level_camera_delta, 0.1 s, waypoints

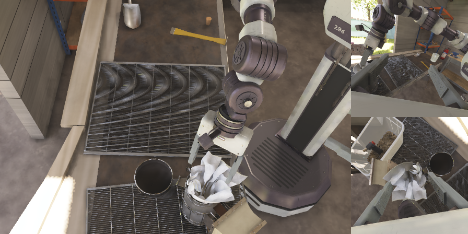R 105 766 344, -20 92 -34, -87 0 50, 90. L 386 638 387, -73 11 67, 68 4 73, 104. Camera 1056, 2 84 54, 100 -3 0

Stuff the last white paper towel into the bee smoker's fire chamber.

R499501499500500500513 L500500500500500500500
